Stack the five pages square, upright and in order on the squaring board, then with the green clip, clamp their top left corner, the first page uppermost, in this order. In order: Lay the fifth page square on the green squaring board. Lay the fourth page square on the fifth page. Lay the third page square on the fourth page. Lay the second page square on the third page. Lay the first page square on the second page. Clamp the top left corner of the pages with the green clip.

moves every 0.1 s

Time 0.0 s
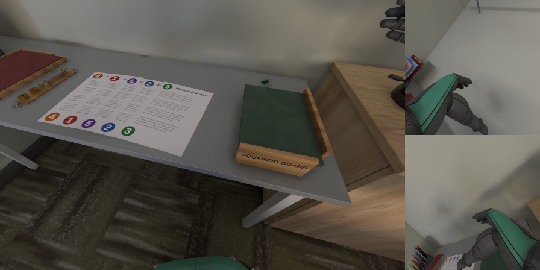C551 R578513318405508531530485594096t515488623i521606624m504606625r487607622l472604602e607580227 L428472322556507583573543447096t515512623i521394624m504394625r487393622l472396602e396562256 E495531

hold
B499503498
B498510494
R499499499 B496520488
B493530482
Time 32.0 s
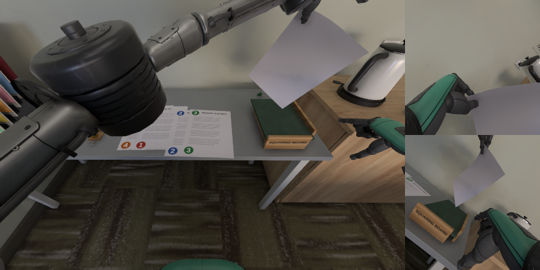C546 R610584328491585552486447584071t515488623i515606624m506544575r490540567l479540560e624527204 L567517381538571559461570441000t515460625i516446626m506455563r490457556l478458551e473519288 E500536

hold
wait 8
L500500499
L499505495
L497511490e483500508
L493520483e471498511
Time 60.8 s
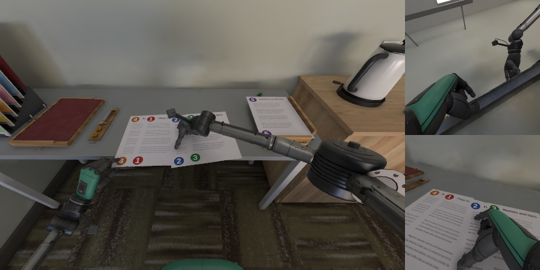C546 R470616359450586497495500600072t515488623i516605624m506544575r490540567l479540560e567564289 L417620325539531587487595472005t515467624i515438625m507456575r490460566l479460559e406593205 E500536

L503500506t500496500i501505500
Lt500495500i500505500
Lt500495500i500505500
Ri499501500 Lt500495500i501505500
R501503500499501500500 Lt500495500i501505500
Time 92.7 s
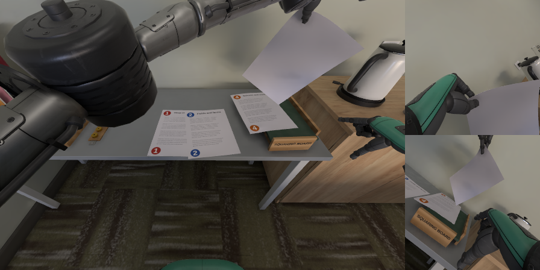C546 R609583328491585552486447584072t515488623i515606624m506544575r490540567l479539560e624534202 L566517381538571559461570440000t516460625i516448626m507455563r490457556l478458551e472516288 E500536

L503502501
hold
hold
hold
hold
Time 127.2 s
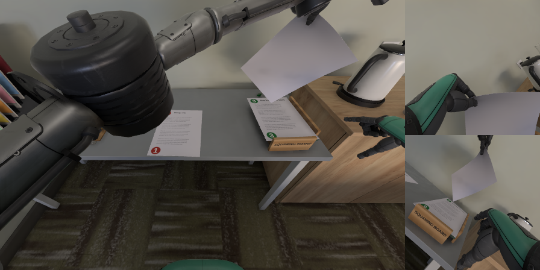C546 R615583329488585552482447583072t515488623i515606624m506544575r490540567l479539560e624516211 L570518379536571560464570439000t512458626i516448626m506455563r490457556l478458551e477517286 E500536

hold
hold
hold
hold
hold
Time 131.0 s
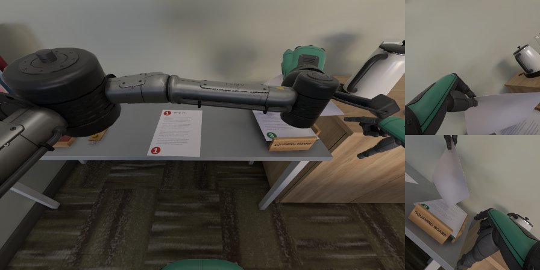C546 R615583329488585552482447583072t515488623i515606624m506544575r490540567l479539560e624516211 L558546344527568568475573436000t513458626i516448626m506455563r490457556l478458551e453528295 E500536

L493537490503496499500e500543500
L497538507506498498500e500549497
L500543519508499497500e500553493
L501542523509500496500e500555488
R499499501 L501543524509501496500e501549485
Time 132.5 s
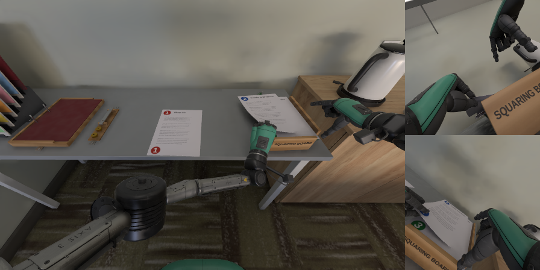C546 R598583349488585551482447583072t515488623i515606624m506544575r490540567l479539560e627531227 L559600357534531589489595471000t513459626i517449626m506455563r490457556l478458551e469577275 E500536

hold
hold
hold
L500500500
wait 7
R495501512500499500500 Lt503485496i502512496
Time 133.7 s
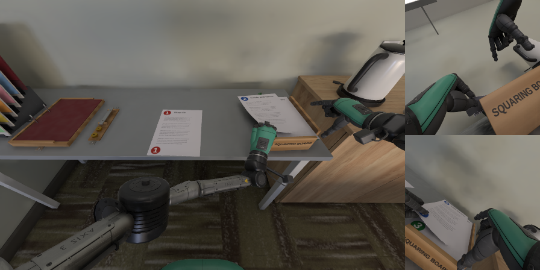C546 R598583350489585552482447583072t515488623i515606624m506544575r490540567l479539560e627531227 L560601357534531589489595471000t513459626i517449626m506455563r490457556l478458551e469577274 E500536

R489503525 Lt503493498i501504498m500501504r500501502l500500502
R484506539 L500499500t502505499i498490501m500500505r500502506l501501503
R482507547 Lt502511499i498488500m500501509r500503509l500501505
R480506551 L499498500t502511498i498486500m500501509l500501504
R480507550 L499498499t501508499i499490499m500500506r500501505
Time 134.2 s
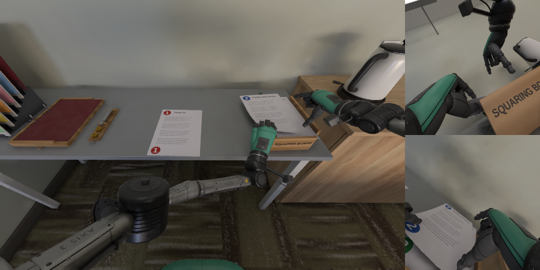C546 R590586369488585551481447583072t515488623i515606624m506544575r490540567l479539560e623543244 L560600356534531589489595471005t515468625i515440626m507457572r490460564l478460556e469577274 E500536

R484511540 L497498494i499495499r500500502l500500502
R490517527 L495498488i500499500
R496519513 L491498479l500500502
R499518504 L487498472
R500511500 L480497471e466519493
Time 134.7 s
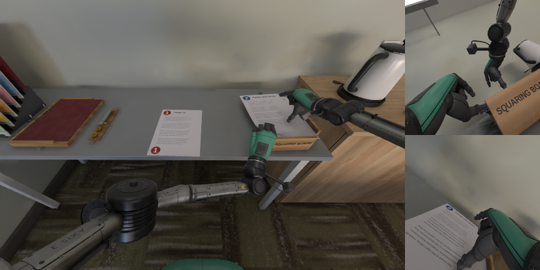C546 R585595381488585551481447583072t515488623i515606624m506544575r490540567l479539560e617550257 L556600349534531589489595471011t515472624i515435626m507456574r490460566l478460558e461581275 E500536

R501505500 L472497475l501501501
L459497482
L452497487
L454498491
L465498493
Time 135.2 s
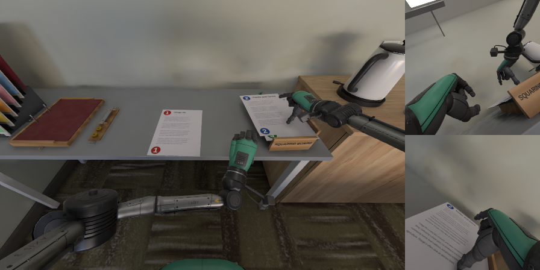C546 R586596381488585551481447583072t515487623i515606624m506544575r490540567l479539560e617551257 L537598339534531589489595471011t515472624i515435626m507456574r490460566l479461559e437587272 E500536

L480499496
R501501500501500500500
hold
R500501500
hold
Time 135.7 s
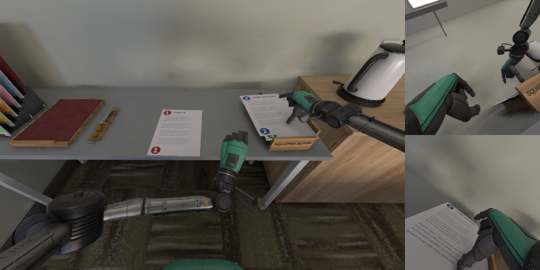C546 R586596381488585552481447583072t515488623i515606624m506544575r490540567l479539560e617551257 L532598338534531589489595471011t515472624i515435626m507456574r490460566l479461559e432587271 E500536

hold
hold
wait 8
R503500498
R506500494
R509500490
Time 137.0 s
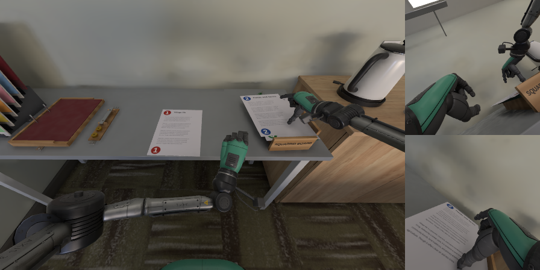C546 R587596379488585552481447583070t516489623i515606624m506544575r490540567l479539560e618551255 L532598338534531589489595471011t515472624i515435626m507456574r490460566l479461559e432587271 E500536

R511499488
R512500490t499498499
R512500493
R512500497t499498499
R511500499
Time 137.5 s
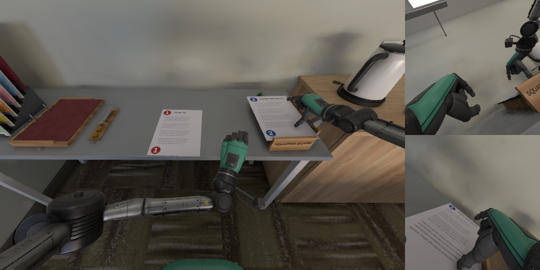C546 R592596376488585552481447582071t516489623i515606624m506544575r490540567l479539560e620547252 L532598338534531589489595471011t515472624i515435626m507456574r490460566l479461559e432587271 E500536

R508500497
R503500493t498499499
R500500490t498500499
R500500490
R503499494t500501500
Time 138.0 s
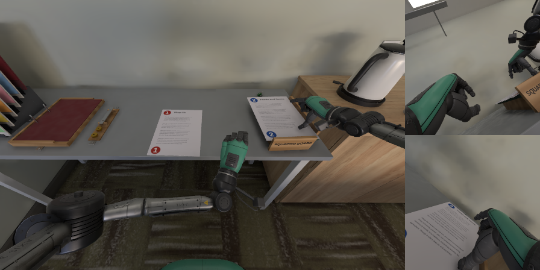C546 R594596372488585552481447582070t514489622i515606624m506544575r490540567l479539560e622546249 L532598338534531589489595471011t515472624i515435626m507456574r490460566l479461559e432587271 E500536

R505499499t500501501
R505497501t500500501
R504495501
R502490500t500498500
R500488500
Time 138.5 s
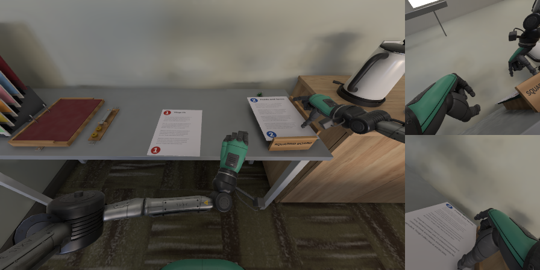C546 R596593372488585552481447582072t514488623i515606624m506544575r490540567l479539560e622543248 L532598338534531589489595471011t515472624i515435626m507456574r490460566l479461559e432587271 E500536

R499491499
Rt501500500
hold
hold
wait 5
R495502503
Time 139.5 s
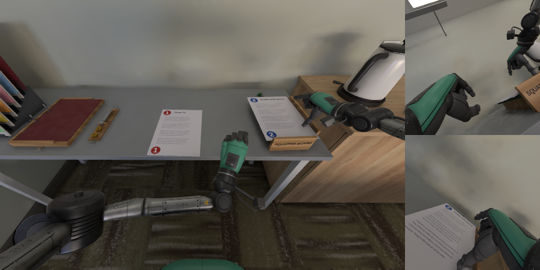C546 R596592372488585552481447582072t515488623i515606624m506544575r490540567l479539560e623542248 L532598338534531589489595471011t515472624i515435626m507456574r490460566l479461559e432587271 E500536

R491505506
R489509506
R492509504
R496507500
R499504497
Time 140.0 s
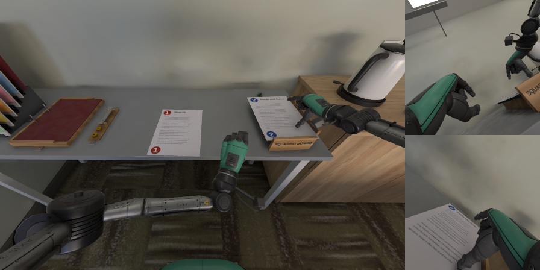C546 R592595374488585552481447583072t515488623i515606624m506544575r490540567l479539560e621547250 L532598338534531589489595471011t515472624i515435626m507456574r490460566l479461559e432587271 E500536

R500502494
R501500492
R501498494
R500494497
R499491499
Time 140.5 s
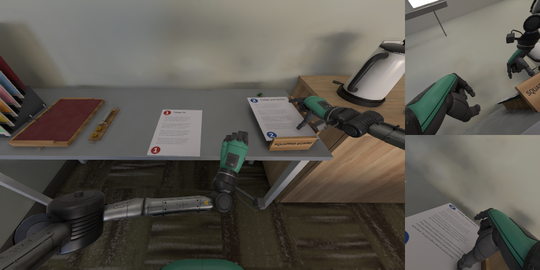C546 R592595372488585552481447582071t515488623i515606624m506544575r490540567l479539560e622546248 L532598338534531589489595471011t515472624i515435626m507456574r490460566l479461559e432587271 E500536

R500489500
R500492500
hold
hold
hold
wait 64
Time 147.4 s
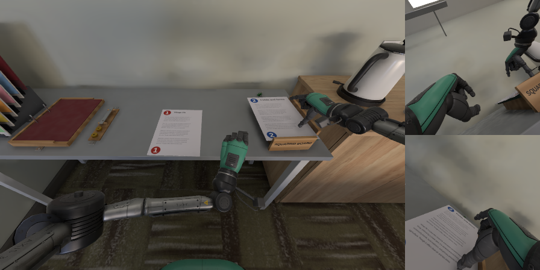C546 R592592372488585552481447582072t515488623i515606624m506544575r490540567l479539560e622545247 L532598338534531589489595471011t515472624i515435626m507456574r490460566l479461559e432587271 E500536

R499490500 L495500499497500502500t500503500i500497500e493496502
R495481500499500500500 L491500499493500505500
R480480501497500501500 L485500498488500509500i500497500
R463488502495500502500e496501511 L482500498486500511500
R451494504494501503500 L480500497485501511500
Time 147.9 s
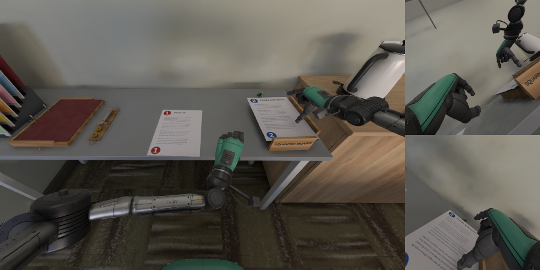C546 R585586372487586549482450584072t515488623i515606624m506544575r490540567l479539560e622544249 L527599337529547583479588458015t515475624i515432626m507456574r490460566l479461559e424584271 E500536

R447498505493501503500 L480501498484503511500
R444501504492501503500 L479502497484504510500
R444500504493501503500 L478502497484505509500e472479505
R444500503493501504500 L476502496484506508500
R444501503493501504500 L474503496484508508500
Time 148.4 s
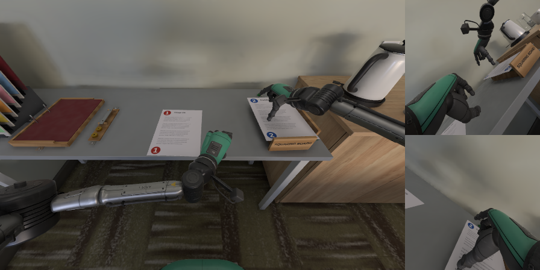C546 R557586373483591538486460591072t515488623i515606624m506544575r490540567l479539560e614551261 L515601334525572564462568438016t515475624i515432626m507456574r490460566l479461559e410575272 E500536

R445505503492501505500e476509529 L472504496484509506500
R446509502491501506500e475509528 L470504496484511504500
R447513500491502507500e473510526 L466505495485512501500
R448517499490502508500 L462507494486513498500
R449517499490502509500 L457507494489513494500
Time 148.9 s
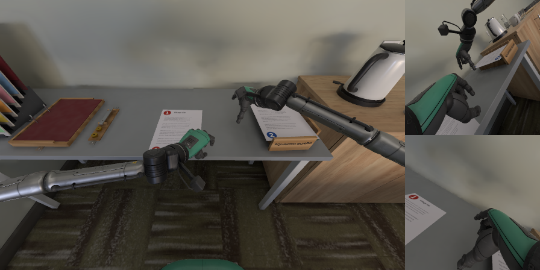C546 R531590373474593525492472596072t515488623i515606624m506544575r490540567l479539560e601556275 L501604331529587540448550431016t515475624i515432626m507456574r490460566l479461559e392560267 E500536

R449518499490502510500 L454508494492512490500
R454516499491502508500 L456508493497509488500
R460513499492501507500 L460508493501507488500
R465512499493501507500 L466508493502505489500
R469511499494501506500e479504509 L471507494504502491500
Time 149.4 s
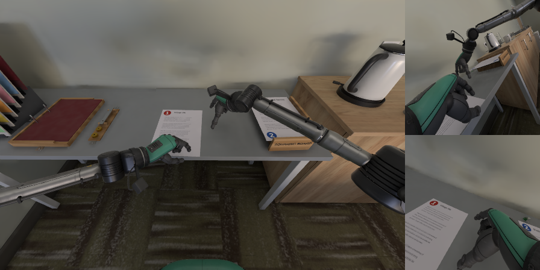C546 R507599372461592510497488599072t515488623i515606624m506544575r490540567l479539560e586562283 L480607327550582528446555437016t515475624i515432626m507456574r490460566l479461559e379557248 E500536

R473509499495501505500 L476506495505500492500
R475508500496501504500 L477506495506499492500
R474511500495501505500 L477506495507498492500
R472516500495501505500 L472507494509496491500e504520463
R474521499495501505500 L469507493512494490500e507521461
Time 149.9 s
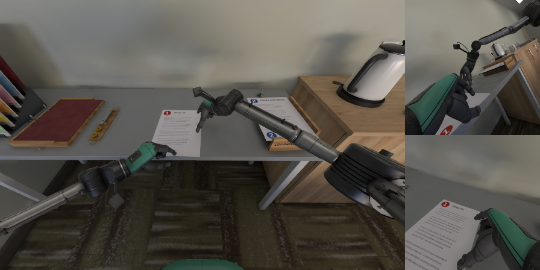C546 R491605372452588501500499600072t515488623i515606624m506544575r490540567l479539560e575565286 L467610324562569538456570444016t515475624i515432626m507456574r490460566l479461559e379567230 E500536

R483527499497501503500 L468508492514491491500
R494529499 L469508492515489492500
R500522500 L472508492515489493500
R502515500 L474508493514488495500
R501507500 L476507493514487496500
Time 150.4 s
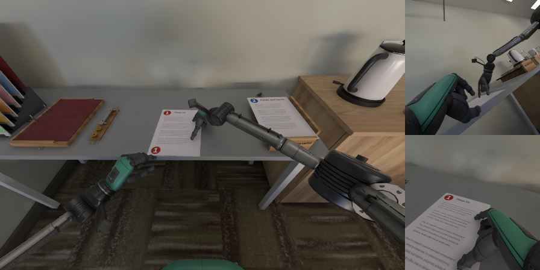C546 R487617372450587499500501600072t515488623i515606624m506544575r490540567l479539560e569569285 L452612320561548563474588459016t515475624i515432626m507456574r490460566l479461559e387578211 E500536

L477507493514487497500
L480510494512488497500
L484513496510489498500
Rt499500500 L491516498506493499500
L497516500
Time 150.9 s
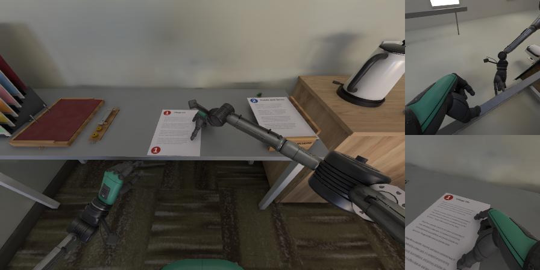C546 R487617372450586500500501600072t516488623i516606624m506544575r490540567l479539560e570569285 L442617318549531582484595473016t515475624i515432626m507456574r490460566l479461559e399587203 E500536

L500510501
Rt498499500i498499500 L501504501500500500500
hold
L500500500
hold
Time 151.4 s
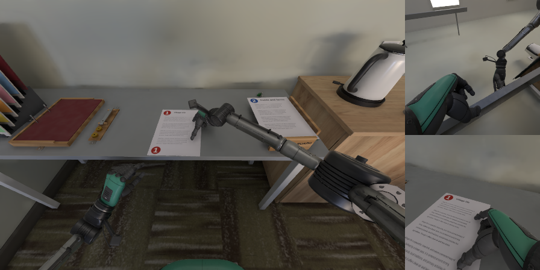C546 R487617372450586500500501600071t516488623i516606623m506544575r490540567l479539560e570569285 L442620318548531582484595474016t515475624i515432626m507456574r490460566l479461559e400588203 E500536

hold
Rt498499499i499498500
Ri499497500
Ri498496501
Ri498494502
Ri498493502
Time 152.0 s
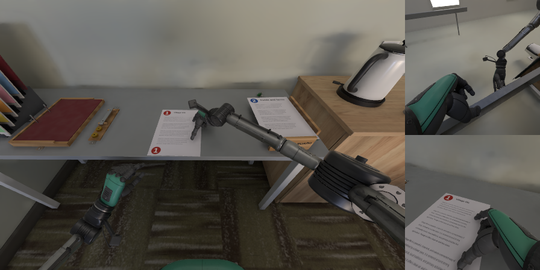C546 R487617372450586500501501600071t515488623i515605623m506544575r490540567l479539560e570569285 L442620318548531582484595474016t515475624i515432626m507456574r490460566l479461559e400588203 E500536

Rt498499500i499491502
Ri499491502
Ri499490502
Ri499490503
Rt499502500i499489503
